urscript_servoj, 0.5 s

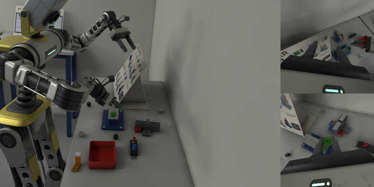R joints 85 26 -108 123 24 -51 -105, 406 61 140, 52 58 -63, 75 -67 0, 26. L joints -1 66 40 126 -89 87 0, 393 354 329, 66 -34 -67, -46 -89 0, 62. Torso joints 472. Base. Camera 681 -1250 821, -12 90 -42, 98 17 8
servoj([1.4840, 0.4609, -1.8781, 2.1475, 0.4220, -0.8930, -1.8282]) # right
rq_move(194) # right
servoj([-0.0132, 1.1490, 0.6959, 2.1924, -1.5592, 1.5155, -0.0074]) # left
rq_move(110) # left
set_torso([0.472])
set_base([0.000, 0.000, 0.0000])

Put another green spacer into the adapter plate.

servoj([1.4282, 0.1089, -1.8566, 1.9402, 0.4447, -0.9095, -1.8322]) # right
rq_move(255) # right
set_base([0.000, 0.000, 0.0001])
